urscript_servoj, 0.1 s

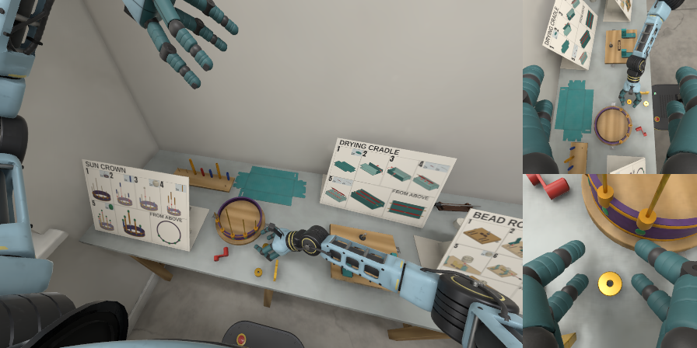R joints 43 25 -88 83 -108 26 -122, 414 68 46, 13 70 -71, 98 -18 0, 43, tips 19 -29 131, 19 30 131, -19 29 131, -19 -30 131. L joints 104 53 -58 86 -51 95 -129, 455 164 644, 9 -73 -68, -99 -2 -11, 112, tips 19 66 131, 19 -66 131, -19 -66 131, -19 66 131. Torso joints 812. Base. Camera 132 18 732, 66 14 -74, 21 -98 0
servoj([0.7508, 0.4410, -1.5323, 1.4473, -1.8914, 0.4612, -2.1239]) # right
rq_move(157) # right
set_thumb([0.019, -0.029, 0.131]) # right
set_index([0.019, 0.030, 0.131]) # right
set_middle([-0.019, 0.029, 0.131]) # right
set_ring([-0.019, -0.030, 0.131]) # right
servoj([1.8190, 0.9181, -1.0055, 1.5005, -0.8937, 1.6568, -2.2457]) # left
rq_move(0) # left
set_thumb([0.019, 0.066, 0.131]) # left
set_index([0.019, -0.066, 0.131]) # left
set_middle([-0.019, -0.066, 0.131]) # left
set_ring([-0.019, 0.066, 0.131]) # left
set_torso([0.812])
set_base([0.000, 0.000, 0.0000])

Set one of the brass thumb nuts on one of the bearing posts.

servoj([0.7376, 0.4205, -1.5379, 1.3996, -1.8586, 0.4405, -2.1733]) # right
rq_move(158) # right
set_index([0.019, 0.029, 0.131]) # right
set_middle([-0.019, 0.030, 0.131]) # right
set_base([0.000, 0.000, 0.0004])
